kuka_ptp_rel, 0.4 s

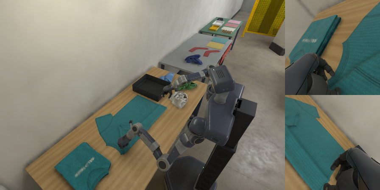R joints 62 99 -86 117 73 -62 48, 465 -179 1024, 0 0 -100, 97 26 0, 20, tips 15 22 124, 15 71 125, 6 43 75, -10 40 66, -21 39 60. L joints 47 38 -54 86 0 -88 56, 549 368 850, 0 1 -100, -64 -77 -1, 17, tips 15 -24 124, 15 -69 125, 6 -43 74, -10 -40 66, -21 -39 59. Torso joints 571. Base. Camera 11 873 1987, 44 -63 -64, -82 -57 0

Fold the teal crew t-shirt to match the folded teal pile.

R: PTP_REL {A1 0.02, A2 0.02, A3 0.02, A4 0.06, A5 -0.01, A6 -0.02, A7 0.05}
L: PTP_REL {A1 -2.12, A2 -0.93, A3 0.20, A4 -3.20, A5 -2.75, A6 1.22, A7 4.86}
L: GRIP(16.6)
